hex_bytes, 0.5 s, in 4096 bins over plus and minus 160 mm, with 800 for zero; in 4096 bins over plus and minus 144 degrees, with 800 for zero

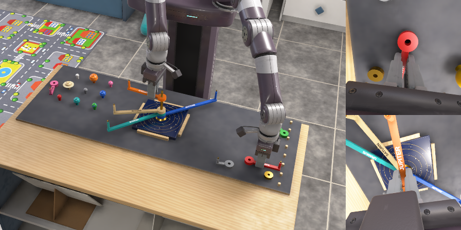R -27 1024 1263, -7 100 3, 37 0 93, 11. L 353 1134 1040, 0 100 0, 31 0 95, 11. Base. Camera 1156, 3 67 75, 100 -5 0

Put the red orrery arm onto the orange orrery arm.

7DB800A51800800800FFF800800800800800800FFF800800800
